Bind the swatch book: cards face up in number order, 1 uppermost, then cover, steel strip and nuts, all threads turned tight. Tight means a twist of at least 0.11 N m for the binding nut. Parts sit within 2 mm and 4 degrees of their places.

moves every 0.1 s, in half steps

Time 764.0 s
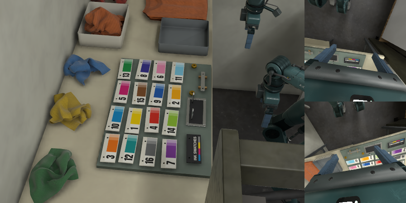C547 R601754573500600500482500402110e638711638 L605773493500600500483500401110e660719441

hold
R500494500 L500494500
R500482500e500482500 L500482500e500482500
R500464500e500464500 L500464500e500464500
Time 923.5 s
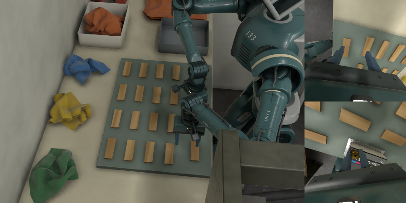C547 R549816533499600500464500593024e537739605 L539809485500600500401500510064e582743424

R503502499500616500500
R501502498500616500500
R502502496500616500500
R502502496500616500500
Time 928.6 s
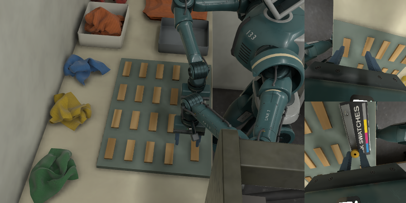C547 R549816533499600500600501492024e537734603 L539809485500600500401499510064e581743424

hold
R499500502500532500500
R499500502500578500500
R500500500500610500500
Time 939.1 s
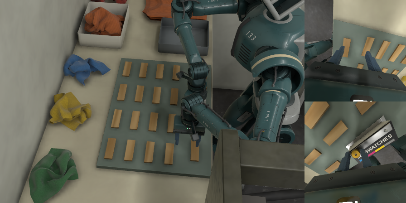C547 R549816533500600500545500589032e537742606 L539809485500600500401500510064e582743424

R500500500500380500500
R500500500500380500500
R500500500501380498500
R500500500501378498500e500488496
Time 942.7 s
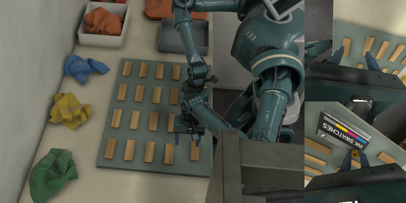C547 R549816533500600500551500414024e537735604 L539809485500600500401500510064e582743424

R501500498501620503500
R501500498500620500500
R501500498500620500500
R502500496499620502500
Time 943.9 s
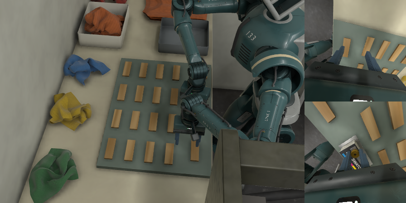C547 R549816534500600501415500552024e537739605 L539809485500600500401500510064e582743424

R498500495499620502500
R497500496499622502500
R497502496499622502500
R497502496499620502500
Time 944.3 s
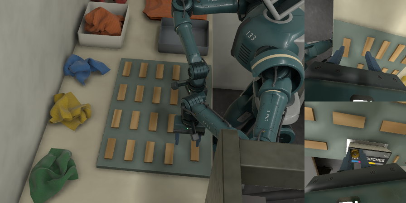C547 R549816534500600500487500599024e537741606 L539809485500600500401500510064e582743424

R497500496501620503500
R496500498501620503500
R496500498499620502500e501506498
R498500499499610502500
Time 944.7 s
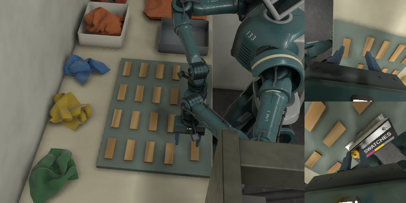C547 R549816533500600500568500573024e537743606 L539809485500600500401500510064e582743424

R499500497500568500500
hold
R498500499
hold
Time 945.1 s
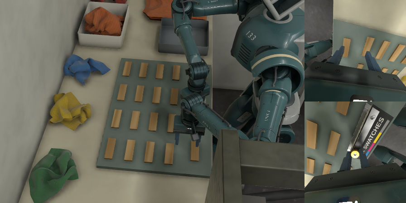C547 R549816533500600500587500550024e537743606 L539809485500600500401500510064e582743424

R498500499500500500510
R498500499500500500508
hold
hold
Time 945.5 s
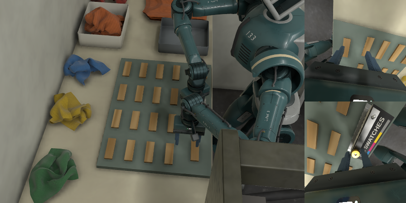C547 R549816533500600500587500550032e537743606 L539809485500600500401500510064e582743424

R500500500500488500500
R500500500500446500500
R500500500500404500500
R502500501500384500500
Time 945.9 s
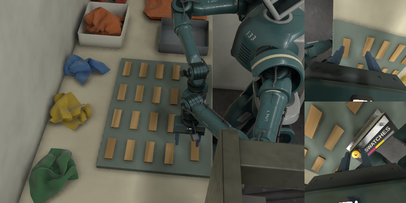C547 R549816533500600500563500578032e537742606 L539809485500600500401500510064e582743424

R502500501501380498500
R500500500501380498500
R498500499499380497500
R500500500498378499500e500488496
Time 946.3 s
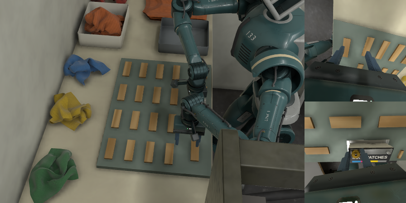C547 R549816533500600500480500598032e537741605 L539809485500600500401500510064e582743424

R500500500500380500500
R500500500500380500500
R500500500501380498500
R500500500501380498500
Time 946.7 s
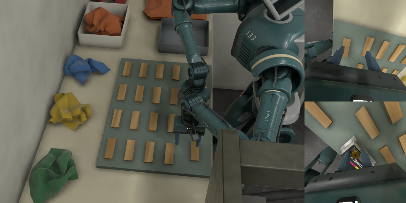C547 R549816533500600500411500546032e537738604 L539809485500600500401500510064e582743424

R500500500499380497500
R500500500498380499500
R499500502500380500500
R500500500500380500500e500488496
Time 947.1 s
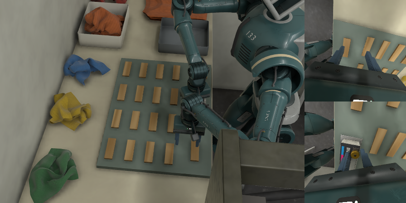C547 R549816533499600500408499461032e537737604 L539809485500600500401500510064e582743424

R500500500501378498500
R500500500501380498500
R500500500501380498500
R500500500501380498500
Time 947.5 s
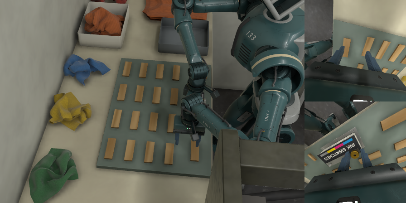C547 R549816533500600500473500404032e537736604 L539809485500600500401500510064e582743424

R500500500499380497500
R500500500498380499500
R500500500500380500500
R500500500500380500500
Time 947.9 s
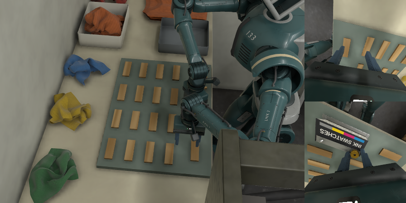C547 R549816533499600500557500418032e537735604 L539809485500600500401500510064e582743424

R500500500501378498500
R499500502501380498500
R500500500500390500484e501490494
R500500500500434500500
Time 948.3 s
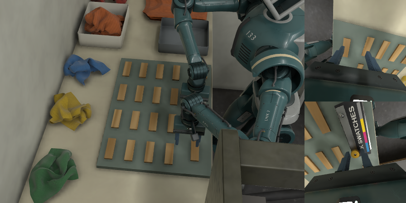C547 R549817533500600500599500490030e537734603 L539809485500600500401500510064e582743424

R501500498500476500500
hold
R500500500500512500500
R500500500500554500500
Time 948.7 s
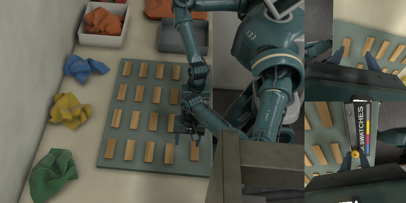C547 R549816533499600500600501497024e537734603 L539809485500600500401500510064e581743424

R500500500500598500500
R500500500500618500500
R500500500500620500500
R500500500499620502500
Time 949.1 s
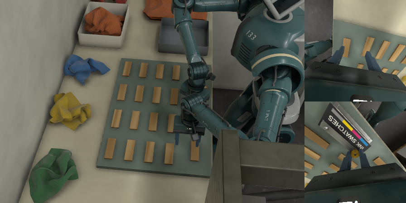C547 R549816533500600500569500427024e537735603 L539809485500600500401500510064e581743424

R501500498499622502500
R501502498500622500500
R501502498500622500500e499502497
R501502498499622502500
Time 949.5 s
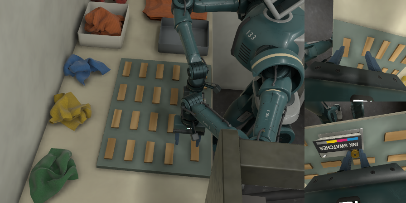C547 R549816534500600500486500401024e537736604 L539809485500600500401500510064e581743424

R502502496501620503500
R502502496499620502500
R502502496499620502500
R502502496499620502500
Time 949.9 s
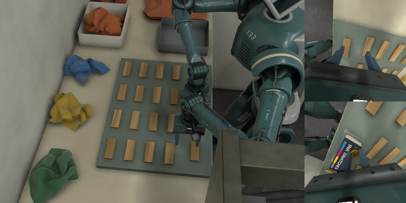C547 R549817534500600501415500448024e537737604 L539809485500600500401500510064e581743424

R500502496499622502500
R500502496499622502500
R500502496499620502500e500504500
R498502495499620502500
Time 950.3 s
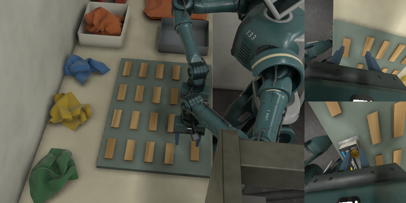C547 R549817534500600501406500534024e537738605 L539809485500600500401500510064e581743424

R498502495499622502500
R498502495498622504500
R497502496498620504500
R497502496499620502500
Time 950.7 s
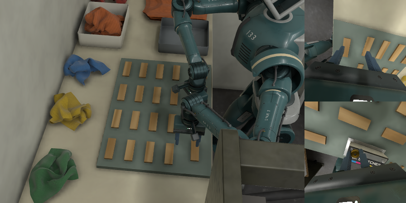C547 R549817534500600500467500594024e537740605 L539809485500600500401500510064e581743424

R497502496501622503500
R497502496501622503500e500506500
R496502498499612502500
R498502499500578500500
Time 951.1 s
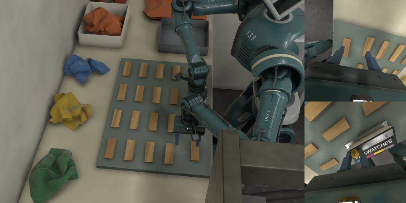C547 R549817533500600500550500586024e537742606 L539809485500600500401500510064e582743424

R498502499502544501500
R498502499502522501500
R498502499500512500500
hold
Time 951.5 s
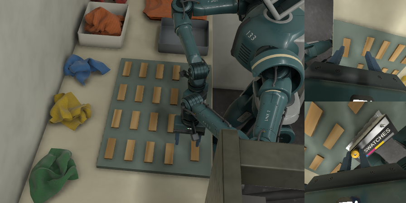C547 R549817533500600500568500573024e537743606 L539809485499600500401499510064e582743424

hold
R498502499500500500512
hold
hold
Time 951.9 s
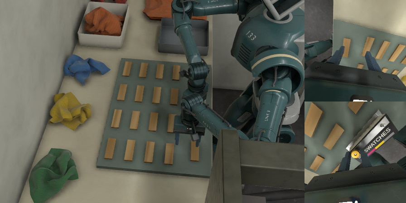C547 R549817533500600500568500573034e537743606 L539809485500600500401500510064e582743424

hold
R500496500500498500500
R501482507500488500500
R503472521500472500500
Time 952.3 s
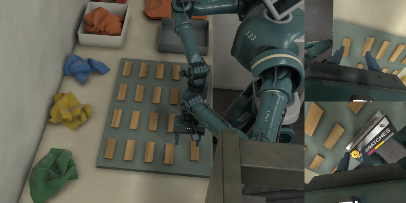C547 R549815534500600500566500575036e537742607 L539809485500600500401500510064e582743424

R505478552500446500500
R510488583501428498500
R513496600501422498500
R513500605498424499500e515474599
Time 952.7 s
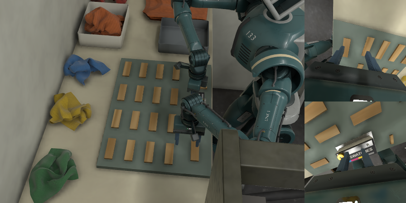C547 R551812549499600500524500597036e537737621 L539809485500600500401500510064e582743424

R513506605499424497500
R513510605501422498500
R513516605500422500500
R513518605500424500500
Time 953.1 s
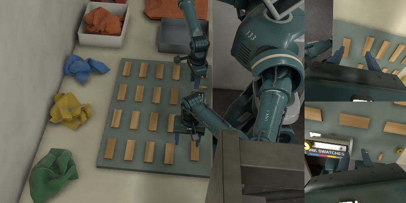C547 R553814572499600500468500595036e544734643 L539809485500600500401500510064e582743424

R514520603500424500500e553486591
R512520602500424500500e560482586
R512518602500424500500e574492593
R513518600500424500500e595524601
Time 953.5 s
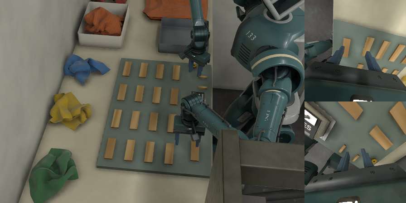C547 R555819595499600500423500563036e557731663 L539809485500600500401500510064e582743424

R512520597498424499500e610540597
R510518592500430500500e611530578
R507514571500446500500e587520550
R505508545500464500500e559514529
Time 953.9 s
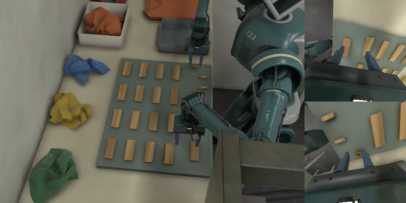C547 R558822614500600499402500520036e579737680 L539809485500600500401499510064e582743424

R500504522502482501500
hold
R500500500
hold
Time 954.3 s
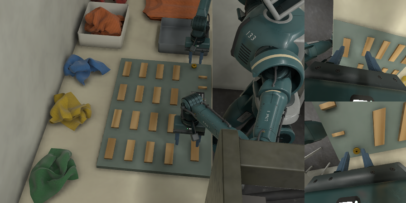C547 R558823617499600500401499512036e583738682 L539809485500600500401500510064e582743424

R499504502
R496520507
R495536511
R498540508
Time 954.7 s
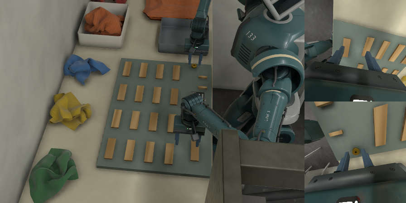C547 R557827618500600500401500512036e583740682 L539809485500600500401500510064e582743424

R499534502
R500522500
R500510500
hold
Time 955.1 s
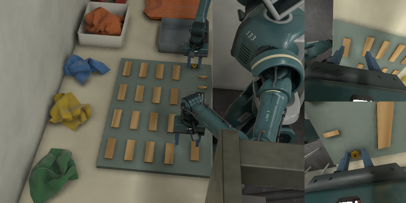C547 R557832618500600500401500512036e581742681 L539809485500600500401500510064e582743424

hold
R500500500500500500483
hold
hold
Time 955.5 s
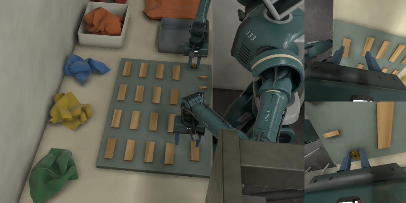C547 R557832618500600500401500512025e581742681 L539809485500600500401500510064e582743424

hold
R500494500
R500478496
R497462483
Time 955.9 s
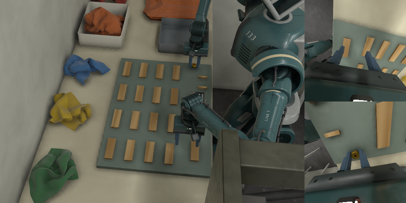C547 R557830618500600500401500512024e582741681 L539809485500600500401500510064e582743424

R495454451
R493452420e422486459
R491452406
R491456402
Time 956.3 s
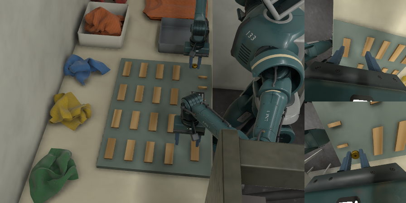C547 R556820603499600500401499512024e568739673 L539809485500600500401500510064e582743424

R492458400
R490462399500498500500
R489470396e421488398
R490482394500500500500
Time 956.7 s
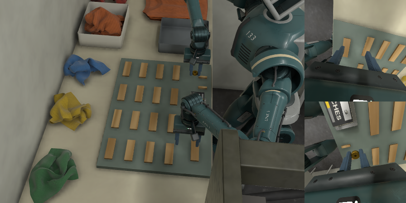C547 R554812581500600500401500512024e550737654 L539809485500600500401500510064e581743424

R488494394
R490502399500500500500
R492506422
R495508451
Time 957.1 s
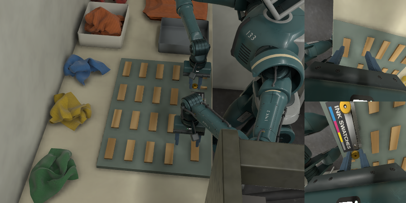C547 R552811560500600501401500512024e540739633 L539809485500600500401500510064e581743424

R498508477
R499506493
hold
hold
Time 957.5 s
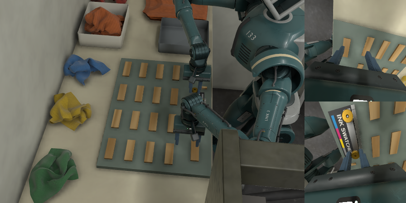C547 R552813557500600500401500512024e539740630 L539809485500600500401500510064e581743424

R499500502
R497502501
R496504503
R497506501
R497508501
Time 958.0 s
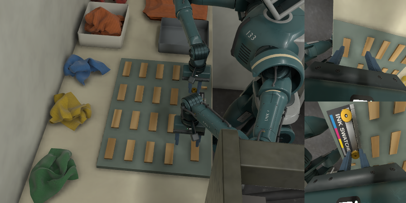C547 R551813557500600500401500512024e539741630 L539809485500600500401500510064e582743424

R500510500
R500512500
R500512500
R500512500
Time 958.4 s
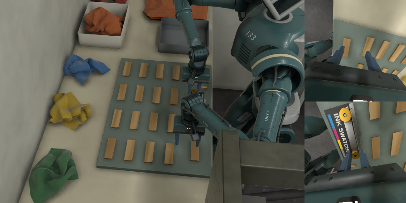C547 R551816557500600500401500512024e539742630 L539809485500600500401500510064e582743424

R500500500
hold
hold
hold
hold
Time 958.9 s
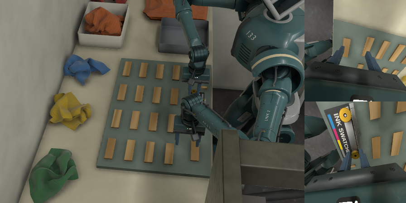C547 R551816557500600500401500512024e539742630 L539809485500600500401500510064e582743424

hold
R500500500500508500500
R500500500500548500500
R500500500500590500500
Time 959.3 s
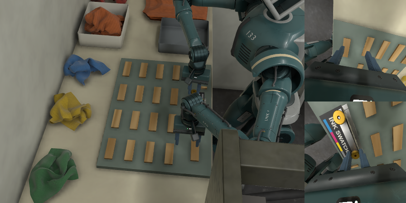C547 R551816557500600500406500535024e539743630 L539809485500600500401500510064e582743424

R500500500500612500500
R501500498500616500500
R503500499500616500500
R501500498500616500500
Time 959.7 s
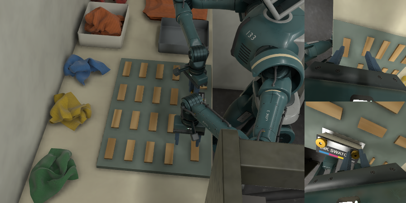C547 R551816558500600500464500593024e540748632 L539809485500600500401500510064e581743424

R502500496500616500500e504518502
R502500496500618500500
R503500495500618500500
R503500495500616500500
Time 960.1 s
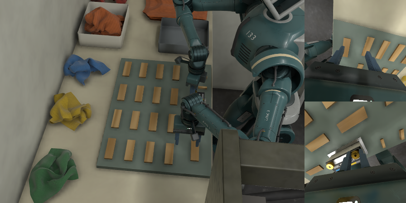C547 R551816558500600500548500588024e542753633 L539809485500600500401500510064e581743424

R504502493500616500500
R504502493499610502500
R502502492497568501500
R502500492498526499500
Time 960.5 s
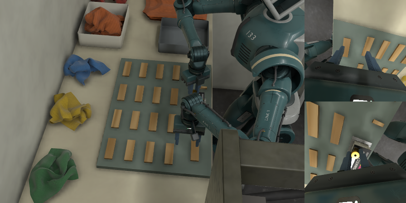C547 R551816558500600501590500543024e543758633 L539809485500600500401500510064e582743424

hold
hold
R500500500500500500500
hold
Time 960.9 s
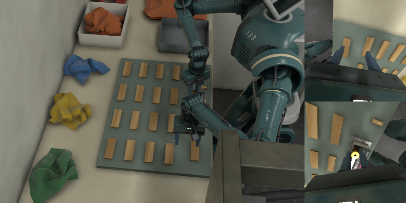C547 R551816558500600501591500541024e543758633 L539809485500600500401500510064e582743424

hold
hold
R499498497500498500510
R499498497500500500508
hold
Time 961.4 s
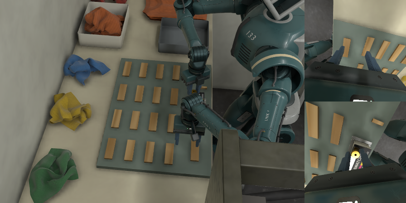C547 R551816558500600501591500541032e543758633 L539809485500600500401500510064e582743424

hold
R502502501500496500500
R501502498498458499500
R500502496498410499500
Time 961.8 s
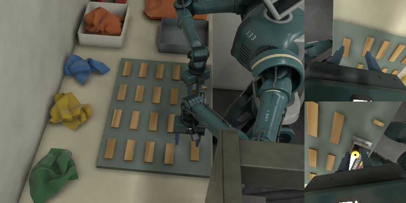C547 R551816558500600501586500552032e543758633 L539809485500600500401500510064e582743424

R500500496498386499500
R501500498498380499500
R502500501498380499500e492468494
R500500500500380500500
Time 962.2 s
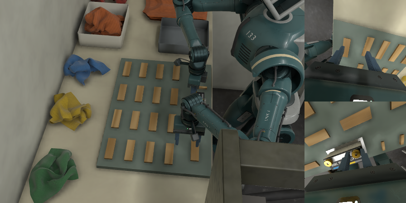C547 R551816557500600500516500599032e541752632 L539809485500600500401500510064e582743424

R500500500500380500500
R500500500501380498500
R500498500500380500500
R500500500498380499500
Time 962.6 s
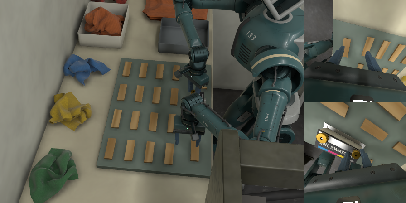C547 R551816557500600500434500575032e540747631 L539809485500600500401500510064e582743424

R500500500498380499500
R500500500501380498500e495474493
R500500500500380500500
R500500500498380499500
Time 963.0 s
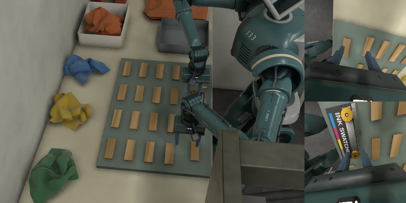C547 R551816557500600500400500497032e539742630 L539809485500600500401500510064e582743424

R499500502498380499500
R500500500500380500500
R500500500500380500500e497478487
R500500500501380498500
